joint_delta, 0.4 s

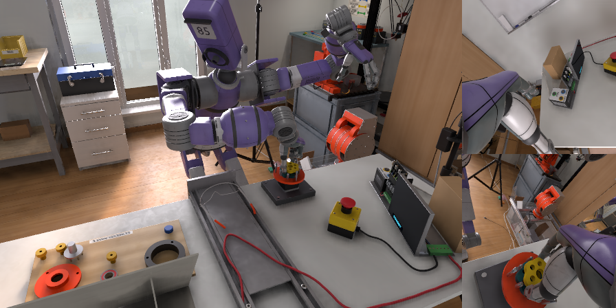R joints 126 18 -87 91 119 -70 -55, 443 83 107, 5 0 -100, -55 84 -3, 33, tips 15 13 125, 15 78 125, 6 45 63, -10 43 56. L joints 153 82 -62 119 89 -115 51, 380 372 335, 0 0 -100, -94 -34 0, 96, tips 15 12 123, 21 -106 124, 4 -106 125, -13 -107 122. Torso joints 296. Base. Camera 1212 -469 688, -79 35 -50, 41 91 -1

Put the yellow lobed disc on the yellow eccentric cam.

R496502499503496505500485t501513499i501488498m500500500r500500500 B500500500
